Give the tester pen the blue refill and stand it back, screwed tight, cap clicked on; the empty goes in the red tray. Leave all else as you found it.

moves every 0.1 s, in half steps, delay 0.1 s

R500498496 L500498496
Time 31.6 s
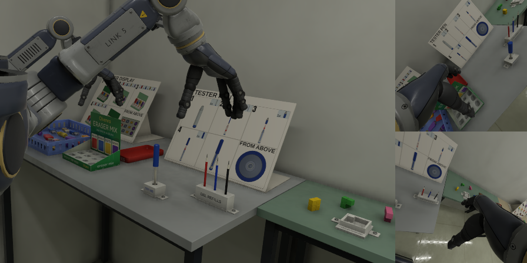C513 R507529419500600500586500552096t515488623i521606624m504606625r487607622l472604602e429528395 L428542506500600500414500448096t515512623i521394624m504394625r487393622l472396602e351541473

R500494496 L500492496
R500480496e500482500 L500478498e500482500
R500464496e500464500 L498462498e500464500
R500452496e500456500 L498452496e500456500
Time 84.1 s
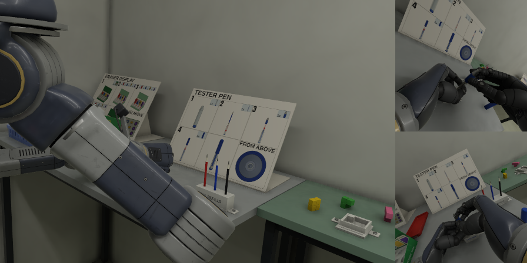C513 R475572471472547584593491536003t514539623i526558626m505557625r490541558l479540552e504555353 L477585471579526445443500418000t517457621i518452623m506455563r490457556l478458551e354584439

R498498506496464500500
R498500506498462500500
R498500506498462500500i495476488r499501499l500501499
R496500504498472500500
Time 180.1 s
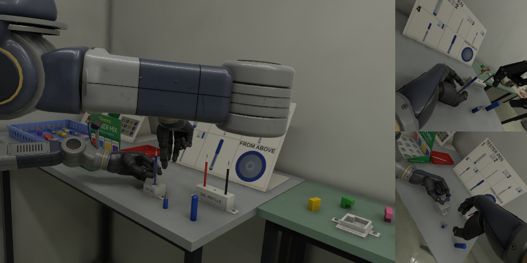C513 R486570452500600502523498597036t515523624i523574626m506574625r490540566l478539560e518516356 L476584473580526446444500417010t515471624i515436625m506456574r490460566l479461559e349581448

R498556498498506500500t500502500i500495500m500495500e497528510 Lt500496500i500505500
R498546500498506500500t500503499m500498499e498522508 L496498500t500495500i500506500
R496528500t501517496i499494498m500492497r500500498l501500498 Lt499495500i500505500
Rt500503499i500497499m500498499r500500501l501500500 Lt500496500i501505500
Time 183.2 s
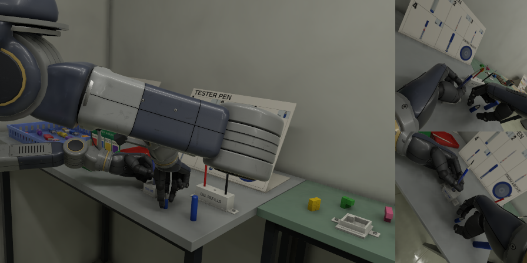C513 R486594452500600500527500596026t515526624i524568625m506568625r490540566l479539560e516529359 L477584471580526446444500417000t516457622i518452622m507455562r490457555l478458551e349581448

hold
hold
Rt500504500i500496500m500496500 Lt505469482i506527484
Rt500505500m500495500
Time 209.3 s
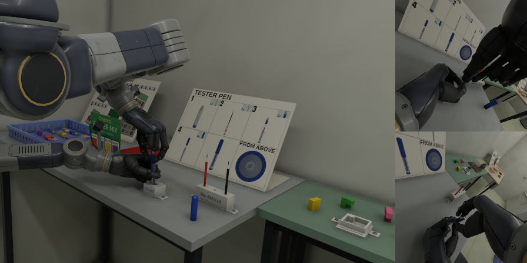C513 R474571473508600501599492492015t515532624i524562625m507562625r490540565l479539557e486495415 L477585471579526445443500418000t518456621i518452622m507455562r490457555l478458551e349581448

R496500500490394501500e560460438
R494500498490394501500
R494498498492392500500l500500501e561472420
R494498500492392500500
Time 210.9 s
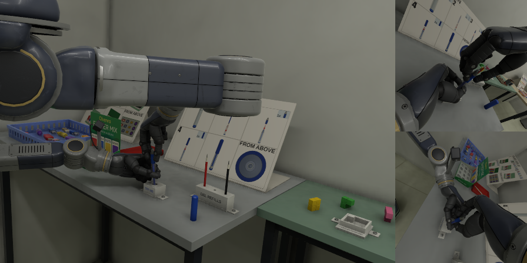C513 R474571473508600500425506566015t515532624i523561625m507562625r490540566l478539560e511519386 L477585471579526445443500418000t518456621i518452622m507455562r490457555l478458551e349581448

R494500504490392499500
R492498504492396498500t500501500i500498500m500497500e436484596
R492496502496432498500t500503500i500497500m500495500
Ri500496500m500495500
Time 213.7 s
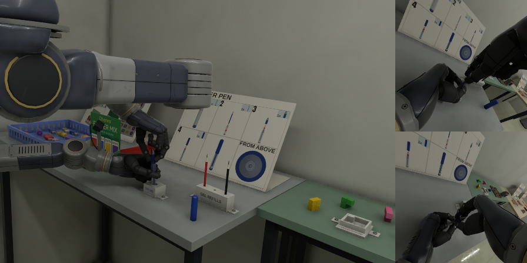C513 R474571473508600501600492503002t516537624i524554625m507555625r490543556l478541551e489512414 L477585471579526445443500418000t518456621i518452622m507455562r490457555l478458551e349581448

R494498502508608500500e423458549 Le498504492
R496498502508608502500e426474540
R496496502508586502500t500509497i498496498m499495498e448496527
R494496502504542500500t500501500i500499500m500499500
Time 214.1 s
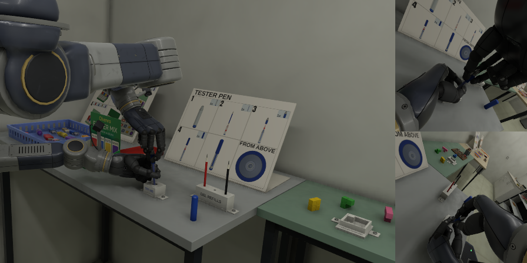C513 R474571473508600501571494430002t516537624i524554625m507555625r490543556l478541551e474507423 L477585471579526445443500418000t518456621i518452622m507455562r490457555l478458551e349581447

Rt500498500i500501500m500501500
R494498500500498500500t500497500i500503500m500503500
Rt500497499i500504499m500503499
Rt500497500m500503500
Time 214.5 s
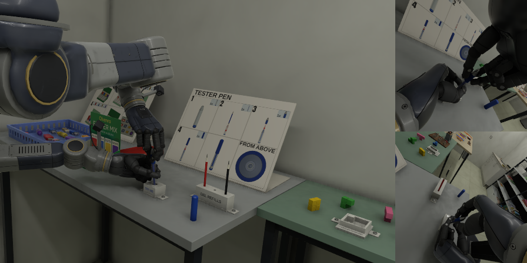C513 R474571473508600501564495424008t516534624i524556625m506557626r490543556l478541551e474507423 L477585471579526445443500418000t518456621i518452622m507455562r490457555l478458551e349581447

Rt500499500i500503500m500503500
Ri500503501m500503500r500499502l500499504
Rr500498506l500499503
R494500500498478500500r500499504l501497504
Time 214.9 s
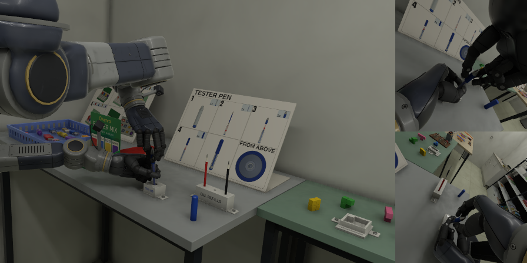C513 R474571473508600501565495424013t515532624i524560625m506561625r490542557l478541553e474507423 L477585471579526445443500418000t518456621i518452622m507455562r490457555l478458551e349581447

R494500500494436498500t500499500i499501500r500497504l501499504e527470482
R496498500492404498500r500498504l501499504
R496498500490394499500l500501503
R494498500490394499500l500500502e553454457
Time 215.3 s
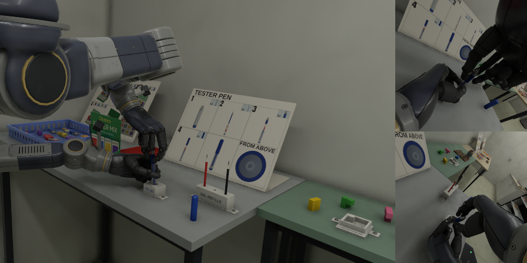C513 R474571473508600501594492467015t516532624i524561625m506562625r490539563l479539558e482500418 L477585471579526445443500418000t518456621i518452622m507455562r490457555l478458551e349581447

R494498498492394498500r500501501
R494498498490394499500r500501501e561460440
R494500500490394501500r500501501e562466432
R494500500490392501500e562470424
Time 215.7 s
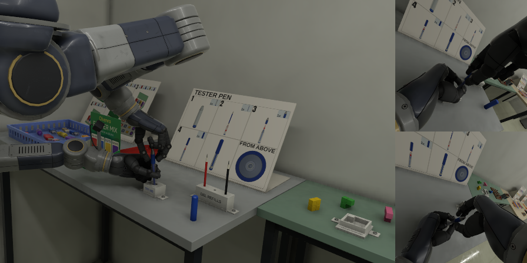C513 R474571473509600500589492545015t516532624i523562625m506562625r490540565l478539560e494490406 L477585471579526445443500418000t518456621i518452622m507455562r490457555l478458551e349581447

R494498498490392501500r500500501
R496498500492400500500e551488423
R496498502494414500500
R496498502494424500500e519484455
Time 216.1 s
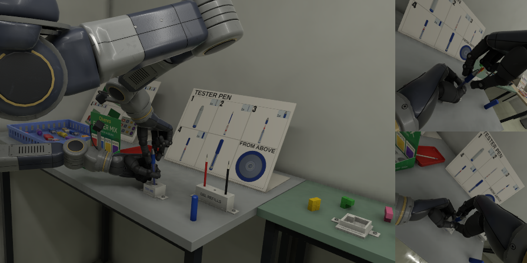C513 R474571472509600500531497595015t516532624i523562625m506562625r490540566l478539560e505487390 L477585471579526445443500418000t518456621i518452622m507455562r490457555l478458551e349581447

R496498502494432500500
R498498504494440500500
R496498504496442500500
R496498504496442500500e533574478
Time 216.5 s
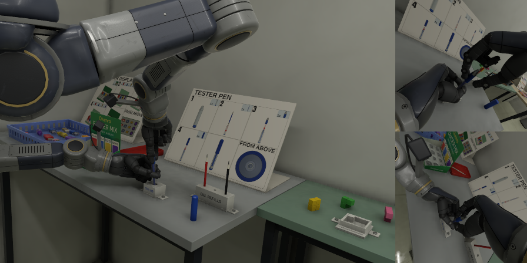C513 R474571472509600500482502598015t516532624i523562625m506562625r490540566l478539560e509489384 L477585471579526445443500418000t518456621i518452622m507455562r490457555l478458551e349581447

R496498502494438500500e533614484
R496498502494432500500e522634495
R496500502494426498500e501622514
R496500502492414498500e479594543
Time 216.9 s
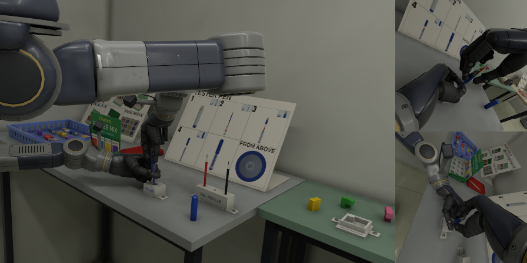C513 R474571473508600500439505579015t516532624i523562625m506562625r490540566l478539560e513514383 L477585471579526445443500418000t518456621i518452622m507455562r490457555l478458551e349581447

R496500502490400499500
R494502502490394499500
R494500502492394498500i500499500m500498500
R494496502494424498500t499503501i500496500m500495500
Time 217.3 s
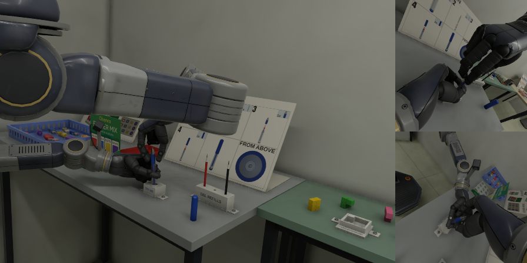C513 R474572473508600500402508517015t516532624i523562625m506562625r490540566l478539560e503521399 L477585471579526445443500418000t518456621i518452622m507455562r490457555l478458551e349581447

R494496502498468498500i500496500m500495500
R496498502t500504500i500495500m500495500
Rt500506500i500495500m500495500
Rt500506500i500495500m500499500
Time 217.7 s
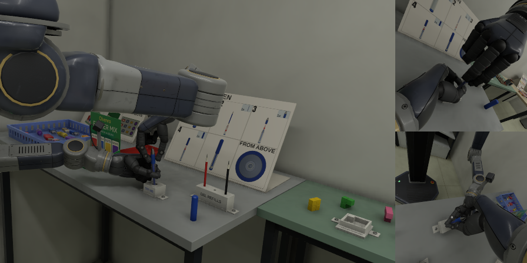C513 R474571473508600501401508493007t515535625i524557625m507557626r490540566l478539560e500520403 L477585471579526445443500418000t518456621i518451622m507455562r490457555l478458551e349581447

R496498502500504498500t500500499e502492500
R496500500502534498500t501506498i499497499m499495498r500500499e524498472
R496500500506576498500t501512495i499495497m499492496r500500497l501500497
R496500500508600500500t501515495i498494497m499491496e557506410
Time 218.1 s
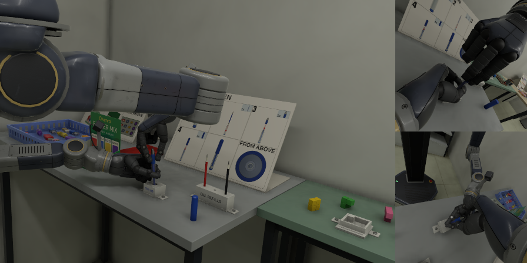C513 R474571473509600500401509511004t515536624i524555626m506556626r490540566l478539559e505520396 L477585471579526445443500418000t518456621i518452622m507455562r490457555l478458551e349581448

R494498500510606501500t502515495i498493497r500500497
R494498500510598501500t502516494i498492497m500491496r500500497l501501497
R492498500510584499500r500500497e523470453
R492498500508576500500r500500497l500500498e514454471
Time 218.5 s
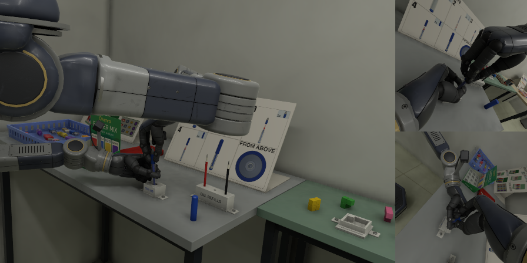C513 R474571473508600500435505575002t515538624i524555625m506555626r490540561l479540555e513517381 L477585471579526445443500418000t518456621i518451622m507455562r490457555l478458551e349581447

R492498500506574502500r500500497l500500498e505468484
R492498500506572502500e502482500
R492498500506572500500e495482514
R492498500506578500500r500501498l500501498e488488531
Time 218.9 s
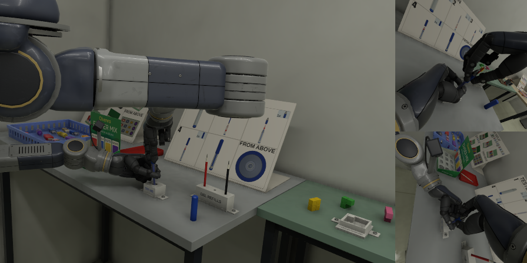C513 R474571473508600501483501599002t515538624i524555625m506555626r490540558l479540553e514510381 L477585471579526445443500418000t518456621i518452622m507455562r490457555l478458551e349581447

R492498502506584500500e484498541
R492498502508590500500e472506562
R492498502508598500500r499502499l500501499e461510577
R494498502508606500500e447514585
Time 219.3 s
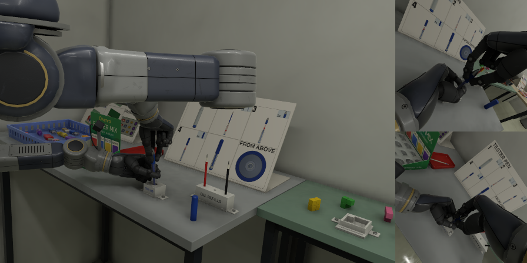C513 R474572473508600501546495589002t515538624i524555625m506555626r491541557l479541551e508511393 L477585471579526445443500418000t518456621i518451622m507455562r490457555l478458551e349581447

R494498504508608500500
R494498504508610500500e431522582
R494498502508610500500e424512577
R494498502506610500500e424484569
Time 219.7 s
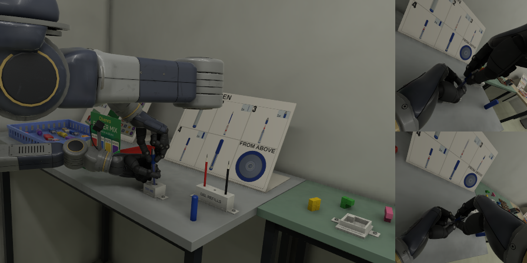C513 R474572473508600502596492528002t515537624i524554625m506555626r490542556l478542551e494515410 L477585471580526445443500418000t518456621i518451622m507455562r490457555l478458551e349581448

R494498502506610500500e420462561
R494498500508610500500e421456551
R494498500508608500500e424470543
R494496502508596500500t501511496i498495498m500494497e436488532
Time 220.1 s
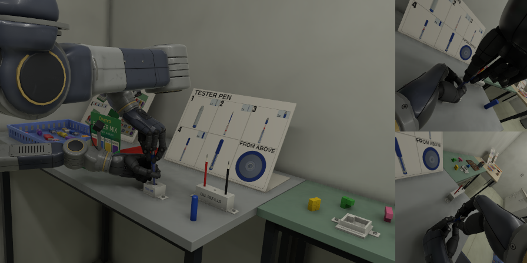C513 R474572473509600501586493449002t515537624i524554625m506555625r490542556l478542551e477507421 L477585471580526445443500418000t518456621i518451622m507455562r490457555l478458551e349581448

R494496502504554500500t500503499i500499499m500499499
Rt500499500i500501500m500501500
Rt500497500i500502500m500502500
R494498500t501497500i500503500m500503500
